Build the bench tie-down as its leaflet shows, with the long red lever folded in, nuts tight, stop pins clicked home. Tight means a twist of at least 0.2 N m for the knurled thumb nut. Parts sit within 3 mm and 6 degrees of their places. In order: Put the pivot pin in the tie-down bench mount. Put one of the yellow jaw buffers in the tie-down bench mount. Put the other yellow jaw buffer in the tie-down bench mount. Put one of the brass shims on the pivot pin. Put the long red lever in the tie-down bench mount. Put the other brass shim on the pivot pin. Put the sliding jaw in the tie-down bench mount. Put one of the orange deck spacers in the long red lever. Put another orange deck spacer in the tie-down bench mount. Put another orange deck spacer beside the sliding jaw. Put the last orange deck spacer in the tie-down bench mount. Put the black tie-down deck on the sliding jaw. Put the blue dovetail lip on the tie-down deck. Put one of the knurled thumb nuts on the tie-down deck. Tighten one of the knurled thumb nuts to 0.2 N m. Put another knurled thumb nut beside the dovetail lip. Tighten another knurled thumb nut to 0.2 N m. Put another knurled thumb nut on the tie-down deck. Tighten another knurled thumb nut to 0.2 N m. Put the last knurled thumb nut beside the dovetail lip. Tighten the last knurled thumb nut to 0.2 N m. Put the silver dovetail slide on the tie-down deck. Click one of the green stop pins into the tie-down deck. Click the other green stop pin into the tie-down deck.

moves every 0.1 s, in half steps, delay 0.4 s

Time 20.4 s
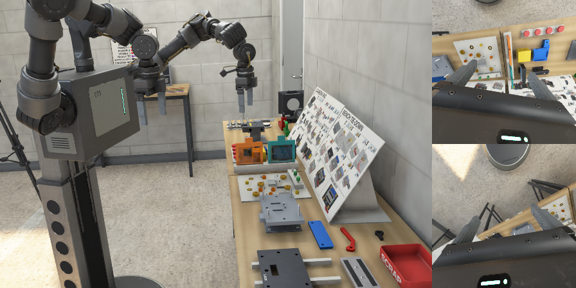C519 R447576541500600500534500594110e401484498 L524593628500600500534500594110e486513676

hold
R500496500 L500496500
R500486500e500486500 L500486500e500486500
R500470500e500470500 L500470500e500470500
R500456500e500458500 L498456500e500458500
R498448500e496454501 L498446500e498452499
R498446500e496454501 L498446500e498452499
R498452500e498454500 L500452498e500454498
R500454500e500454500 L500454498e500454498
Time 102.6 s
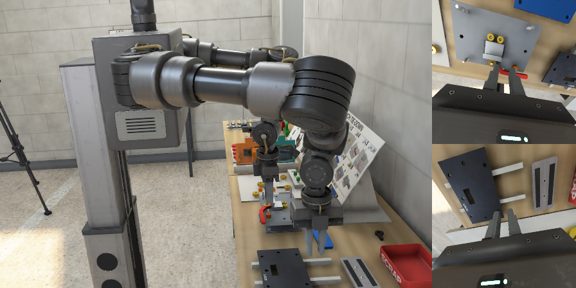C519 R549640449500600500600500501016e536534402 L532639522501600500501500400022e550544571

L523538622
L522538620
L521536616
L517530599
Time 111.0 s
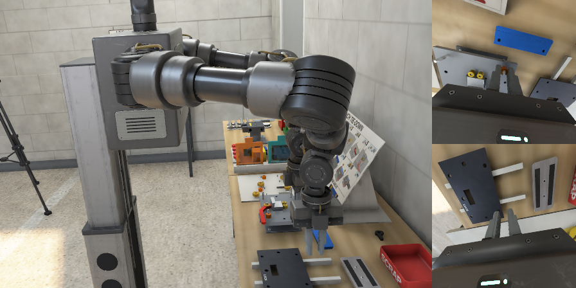C519 R549639450500600500600500501016e536534402 L553646512500600500501500400015e548547565

hold
hold
hold
L502502500500500500510
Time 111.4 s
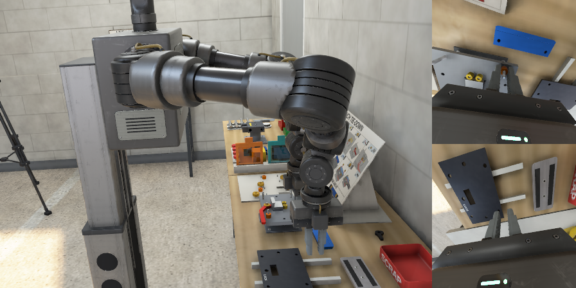C519 R549639450500600500600500501016e536534402 L553648512500600500501500400015e548549565

L502502500500500500506
hold
hold
L499488502
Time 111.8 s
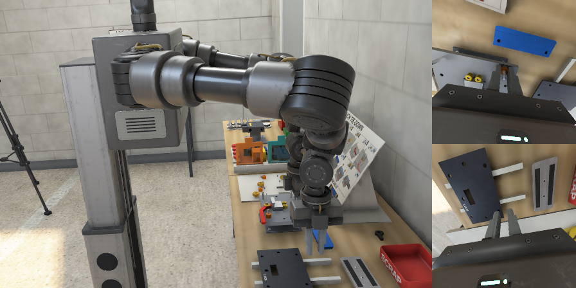C519 R549639450500600500600500501016e536534402 L553649512500600500501500400015e548549565

L499470502
L499454504
L495446512500498500500
L487458540
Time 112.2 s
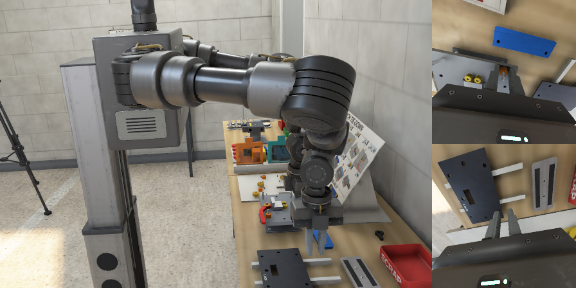C519 R550640450500600500600500501016e536534402 L553649512500600500501500400021e548550564

L475488584500496500500
L464514616500496502500
L459528631500496502500e501512617
L459530631500496500500
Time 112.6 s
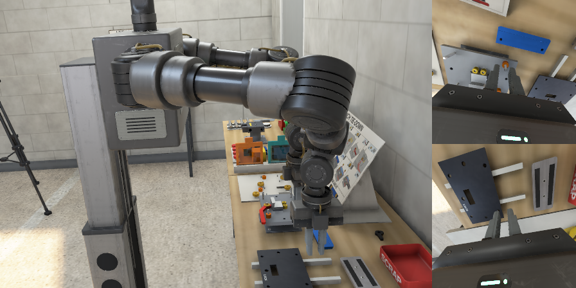C519 R549640450500600500600500501016e536534402 L552640514500600500501500400021e549544567

L458528627500494500500
L457528623
L458530625500496502500
L460530625500496502500e461512614
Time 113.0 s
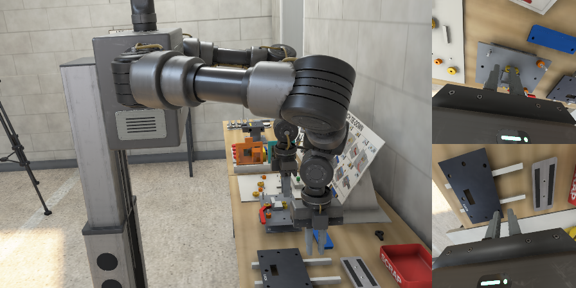C519 R550640450500600500600500501016e536534402 L546642536500600500504500400021e551544586

L463528620500494500500
L468522598
L476516572
L489508540
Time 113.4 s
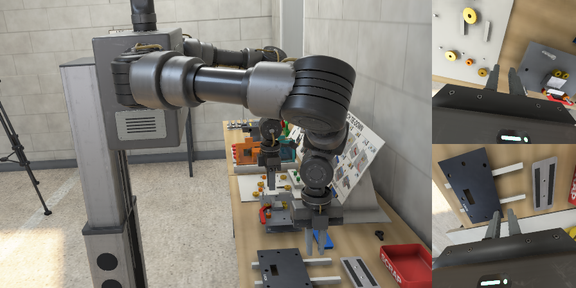C519 R549640449500600500600500501016e536534402 L537648561500600500507500400021e546548611

L495504515
hold
hold
hold
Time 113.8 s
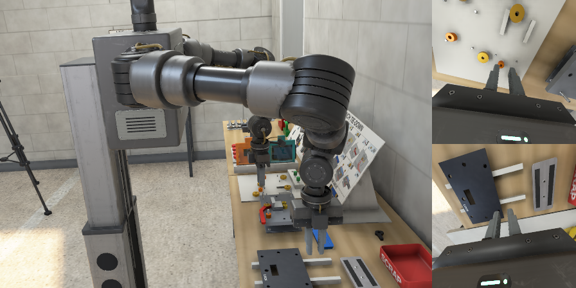C519 R549639450500600500600500501016e536534402 L532652579500600500509500400021e538550630

L500498500500498500500
hold
hold
L500508500
L498518499
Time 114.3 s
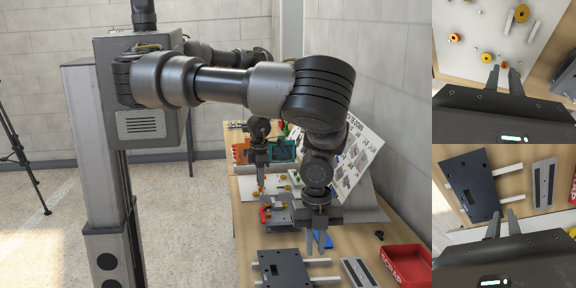C519 R549640450500600500600500501016e536534402 L531653580500600500509500400021e536550632

L498528499
L500530500
L500524500
L500518500
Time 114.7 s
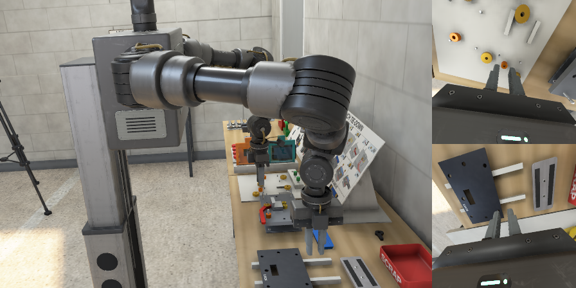C519 R549640450500600500600500501016e536534402 L531653580500600500510500401021e536550632

hold
hold
hold
L498500500500500500479
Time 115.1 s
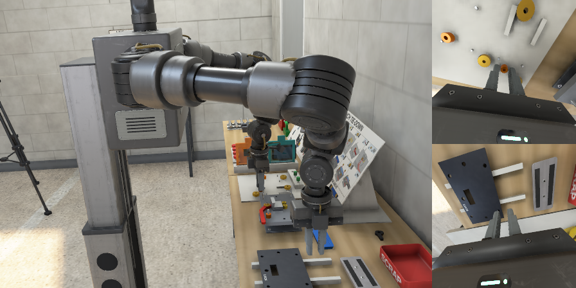C519 R549640450500600500600500501016e536534402 L531658580500600500510500401021e536554631

hold
hold
hold
hold
hold
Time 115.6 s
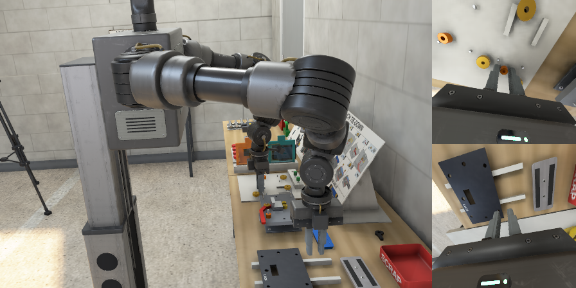C519 R549640450500600500600500501016e536534402 L531659580500600500510500400021e535555631

L500484500
L500468492
L499456463
L498452431e543472430
L496452406
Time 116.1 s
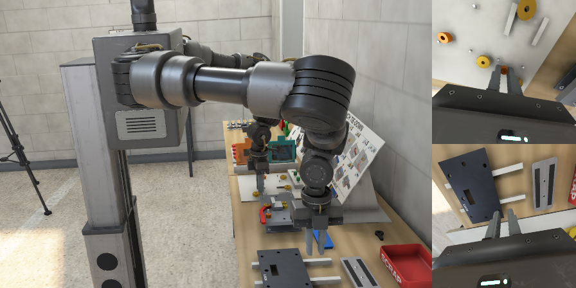C519 R549640450500600500600500501016e536534402 L531659580500600500510500400014e535555631

L496452396
L495454394
L494456397
L495466409
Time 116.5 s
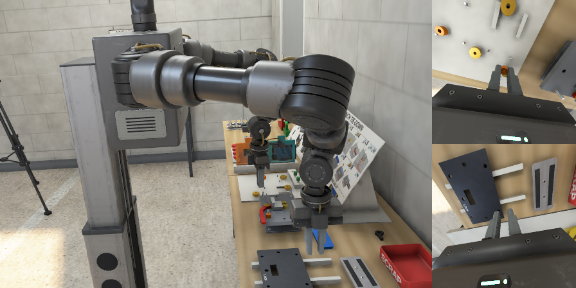C519 R549639450500600500600500501016e537534402 L531651571501600500510500401014e540551625

L496478423
L499492451
L499502480
L499506496
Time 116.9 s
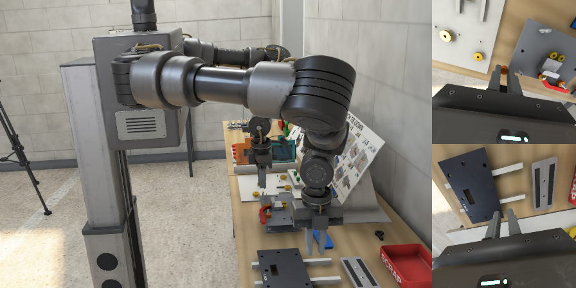C519 R549640450500600500600500501016e536534402 L530642550500600500510500400014e548546604

Le501496496
hold
hold
hold
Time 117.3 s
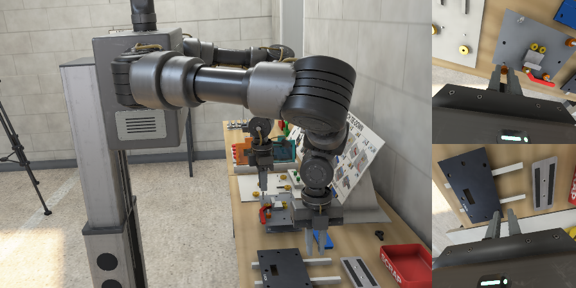C519 R550640449500600500600500501016e537534402 L530640542500600500510500400014e550545593

hold
hold
L500502502
L500506502
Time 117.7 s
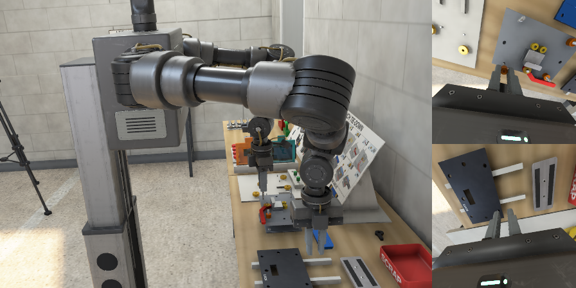C519 R549640450500600500600500501016e537534402 L529641542500600500510500400014e550545592

L500510500
L500510500
L500512500
L500512500
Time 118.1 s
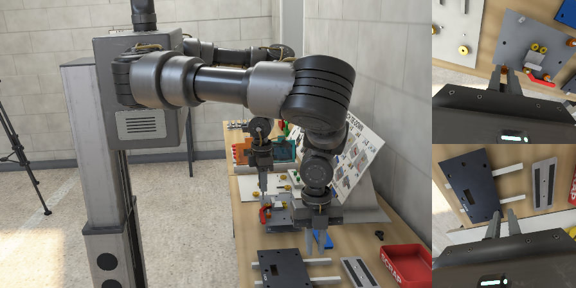C519 R549640450500600500600500501016e536534402 L530641542500600500510500400014e550545592

L500512500
L500512500
L500512500
L500512500
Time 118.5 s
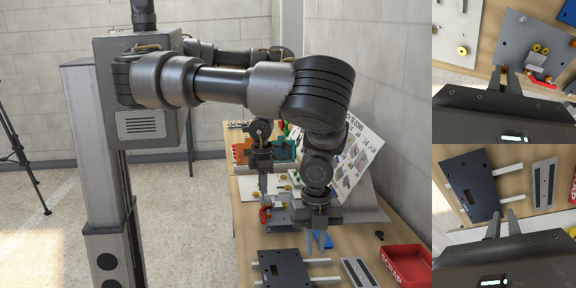C519 R549640450500600500600500501016e536534402 L530643542500600500510500400014e550547592

L500512502
L500512502
L500512500
L500512500
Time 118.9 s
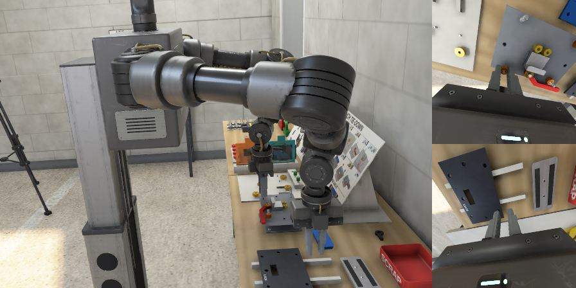C519 R549640450500600500600500501016e536534402 L530645542500600500510500400014e550549592

L500510500
hold
hold
L500500500
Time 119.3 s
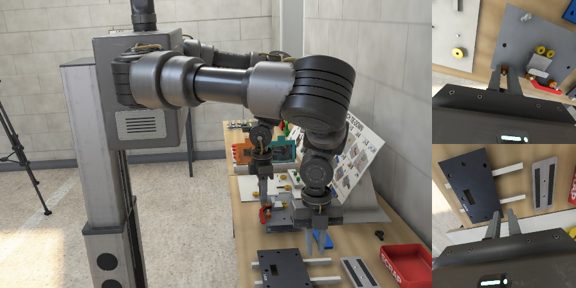C519 R549640450500600500600500501016e536534402 L530648542500600500510500400014e549551592

hold
hold
hold
L500500500500500500510
L500500500500500500507
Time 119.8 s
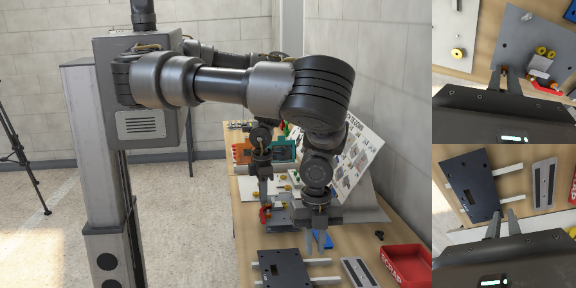C519 R549640450500600500600500501016e536534402 L530648542500600500510500400014e549551592

hold
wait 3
L500494500
L500480500
L501464504500502500500
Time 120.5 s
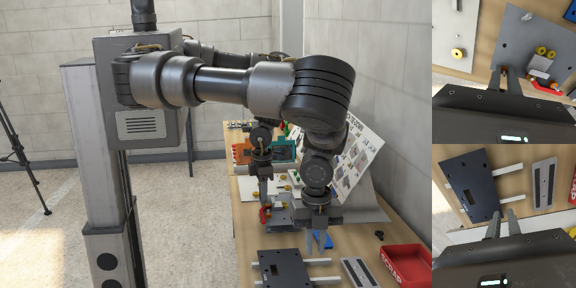C519 R549640450500600500600500501016e536534402 L530648542500600500510500400018e549551592

L501454514500504500500
L502460536500512502500
L509484574500526500500
L513510608500536500500
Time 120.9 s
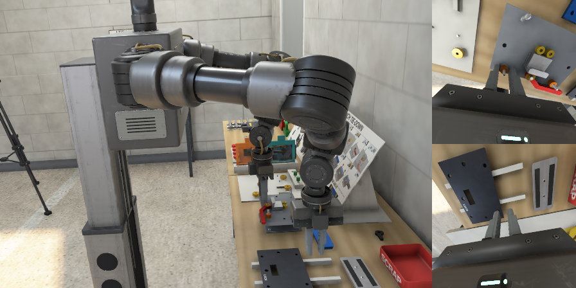C519 R549640450500600500600500501016e536534402 L530647542500600500510500400021e549550592

L515522624500540500500
L514526626500542500500e456500626
L515526624500542500500e448496619
L515526622500542500500e441494615
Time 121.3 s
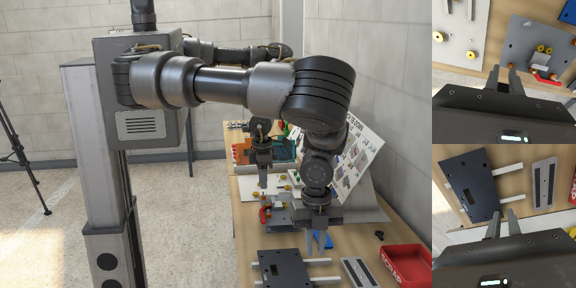C519 R549640449500600500600500501016e536534402 L531640549500600500501500400021e549544600

L515526622500542500500
L514526620500542500500
L515526616500540500500
L512522602500534500500e430512576
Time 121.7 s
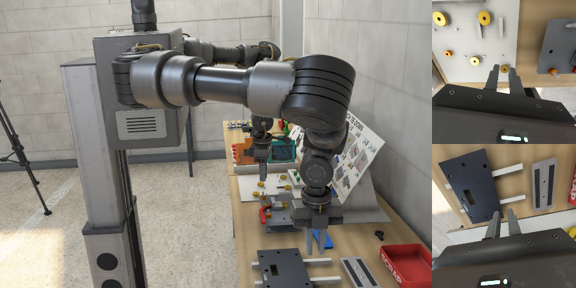C519 R550639450500600500600500501016e536534402 L534645574500600500473500404021e541544625

L507516574500526500500
L504510544500516500500
L504504518
hold
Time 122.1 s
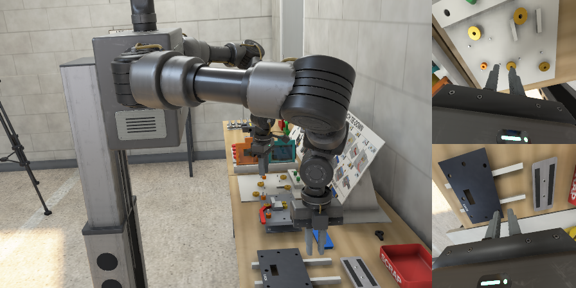C519 R549640450500600500600500501016e536534402 L537650598500600500447500415021e528544646

L500500500
hold
hold
L500508500
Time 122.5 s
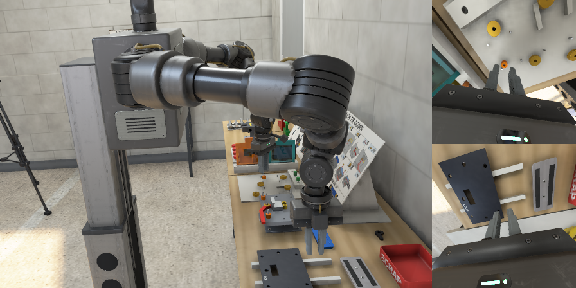C519 R549639450500600500600500501016e536534402 L538653608500600500437500423021e520545653

L500516498
L501526498
L501528498
L501524498
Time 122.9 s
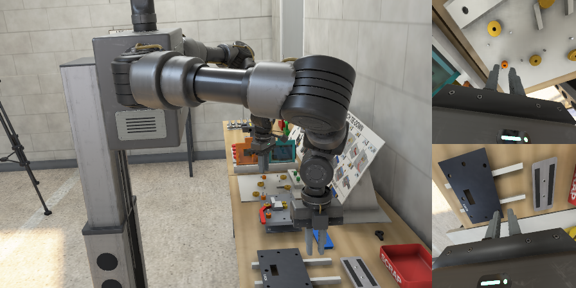C519 R549640450500600500600500501016e536534402 L538653608500600500437500423021e520545653

L500516500
L500508500
hold
hold
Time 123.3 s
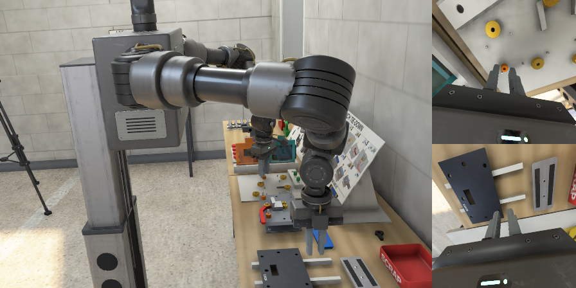C519 R549640450500600500600500501016e536534402 L538657608499600500437500423021e521548652

hold
L500500500500502500478
hold
hold
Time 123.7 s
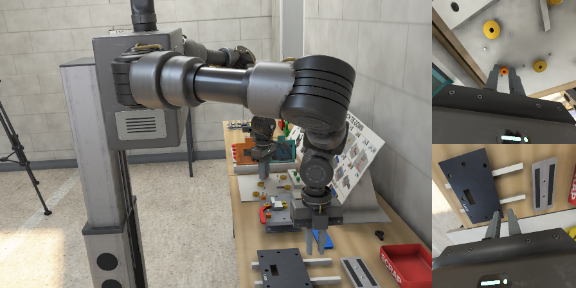C519 R549640450500600500600500501016e536534402 L538659608500600500437500422021e521550651

hold
hold
hold
hold
hold
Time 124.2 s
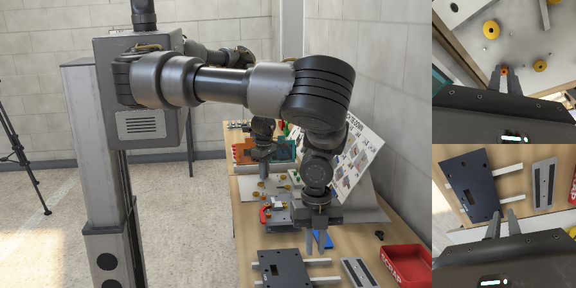C519 R549640450500600500600500501016e536534402 L538659608500600500436500423014e521550651

L500482500
L500466492
L509458461
L517460426
L523464398
L526468385e575488410
L527468379
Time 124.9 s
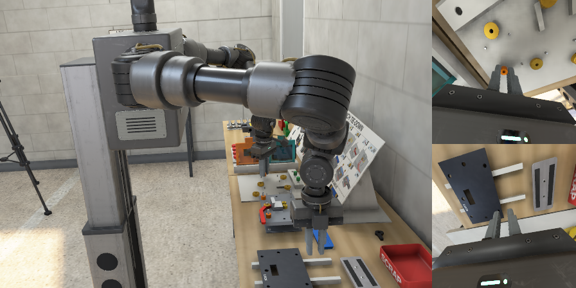C519 R549640450500600500600500501016e536534402 L538655607500600500436500423014e521548652

L525468381
L524468383
L526468383
L526468383
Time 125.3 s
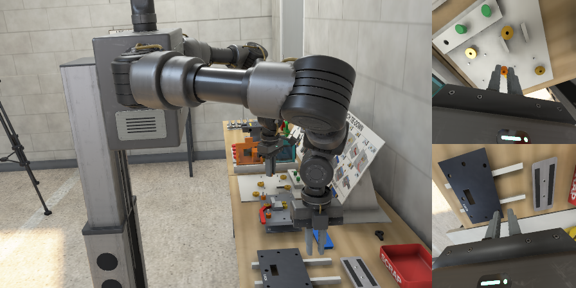C519 R550640450500600500600500501016e536534402 L543648587500600500436500423014e532546640

L526470383e537484386
L523476396e527482399
L518484413500500498500e517492418
L512496448e508500449
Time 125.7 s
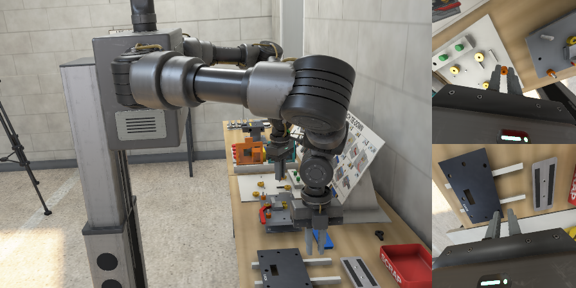C519 R549639450500600500600500501016e536534402 L548642563499600500436500423014e544544619

L505504478e503504477
Le501502494
hold
L500500500
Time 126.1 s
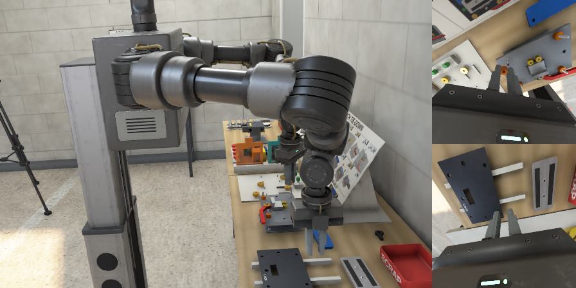C519 R549640449500600500600500501016e537534402 L552638543500600500436500423014e550541599

hold
hold
hold
hold
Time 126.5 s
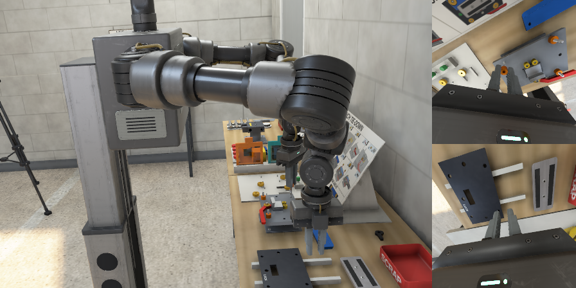C519 R549640450500600500600500501016e537534402 L553638542500600500436500423014e550541596

L500502502
L500506500
L500510500
L500510500
L498512500
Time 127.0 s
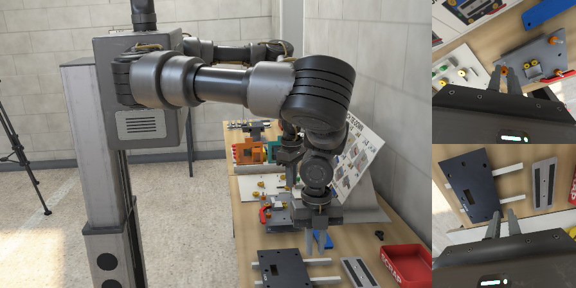C519 R549640450500600500600500501016e536534402 L553638542500600500436500423014e550541596

L500514500
L500516500
L500512500
L500510500
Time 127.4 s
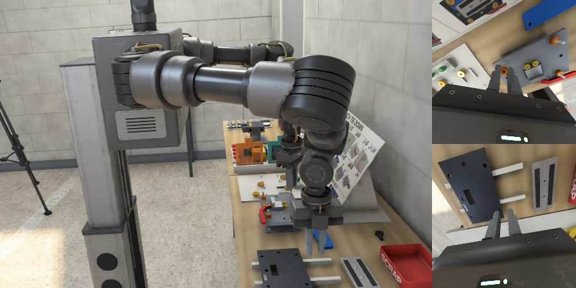C519 R549640450500600500600500501016e536534402 L553640542500600500436500423014e550542596

L500510500
L500512500
L500512500
L500512500
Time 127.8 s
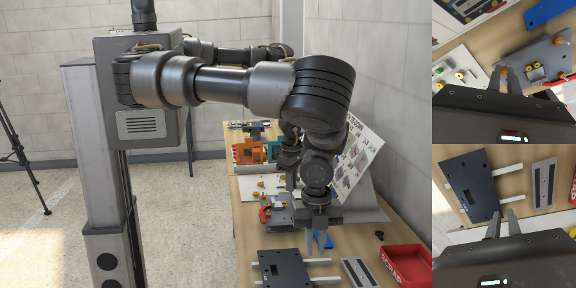C519 R550640450500600500600500501016e536534402 L553643542500600500436500423014e550544595

L500510500
L500512500
L500512500
L500512500
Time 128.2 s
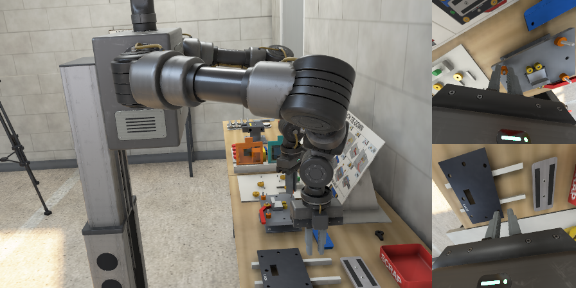C519 R549640450500600500600500501016e536534402 L553645542500600500436500423014e550546595

L500510500
L500508500
hold
hold
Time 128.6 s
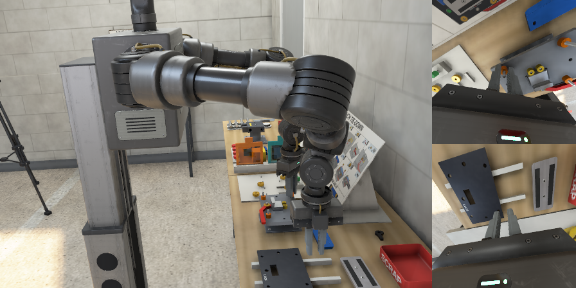C519 R549640450500600500600500501016e536534402 L553647542500600500436500423014e550548595

L500500500
hold
hold
hold
R484510512500500500540 L500500500500500500510
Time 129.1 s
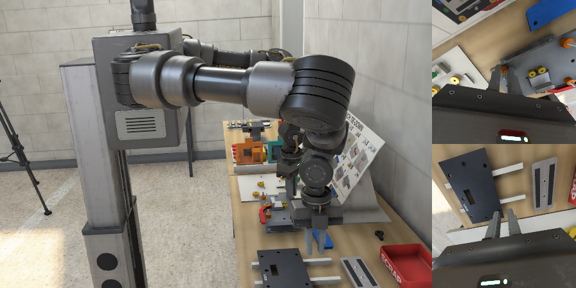C519 R549639450500600500600500501016e536534402 L553648542500600500436500423014e549549594

R467520524500500500540 L500498500500500500506
R453530534500500500540 L500484500
R449532537500500500540 L498466500500498500500
R456526531500500500539 L496452501500496502500
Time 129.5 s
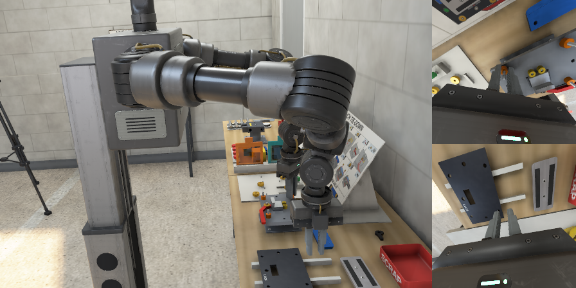C519 R549640450500600500600500501016e536534402 L553648542500600500436500423014e549549594

R470518521 L490448502500490502500
R486508510 L478460503498466509500
L466476504495442515500
L458488506494428518500
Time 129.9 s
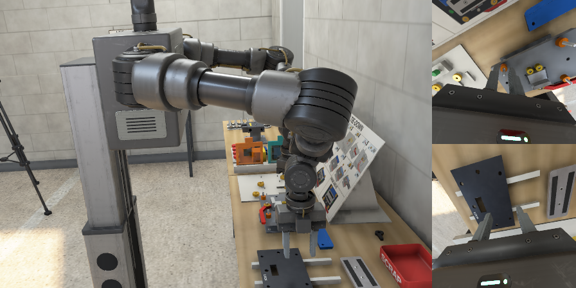C519 R540646456500600500600500501059e539539406 L553644542500600500437500422020e550547595

L456492504494426518500
L455494502492424518500
L455496502492424520500
L455494502492424520500e481520552
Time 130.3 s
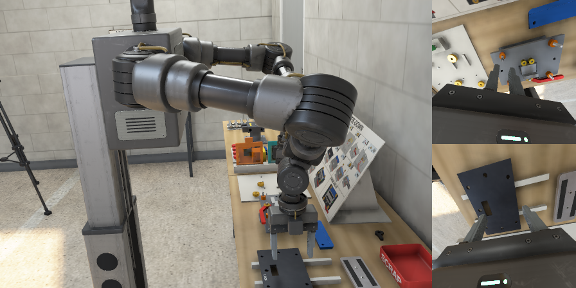C519 R538647458500600500600500501077e539542408 L548637543494600497461495408020e550543599

L455494502492424518500
L459492501489424513500
R498500500 L461494501483426508500
L463492501481426505500
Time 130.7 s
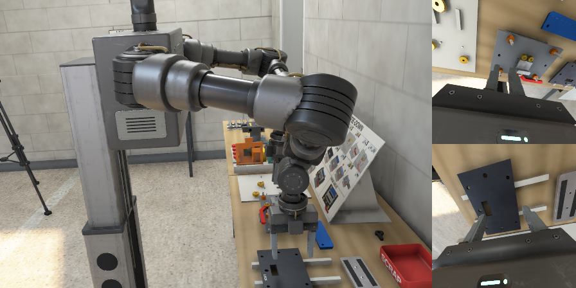C519 R538647458500600500600500501077e539542408 L539636543485598486513488402020e547548609

L464492502480426503500
L466492502480424503500
L466492502480424503500
L468492504482428502500e462534538
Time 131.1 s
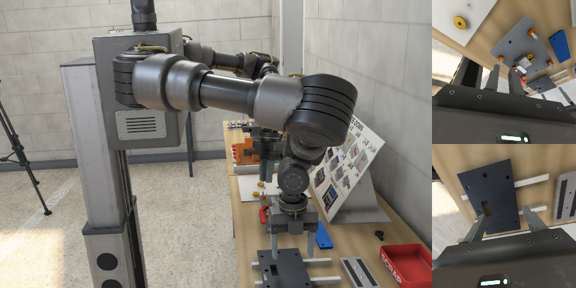C519 R538647458500600500600500501077e539542408 L531635543489595470561483423020e541553621

L470494503482432502500e467532526
L476496504486448501500
L484496502490466500500
L492498502496482499500
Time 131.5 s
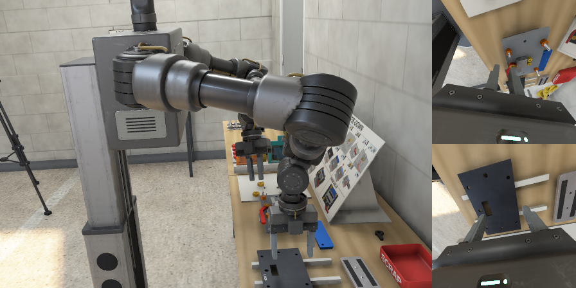C519 R538647458500600500600500501077e539542408 L524633544507590456591477467020e532561634

hold
L500500500500500500500
hold
hold
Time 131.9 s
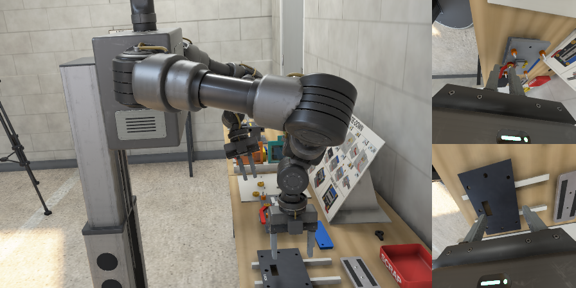C519 R538647458500600500600500501077e539542408 L520632545521586453597476500020e527567637

R500508500
R500518500
R500530498
R498534499
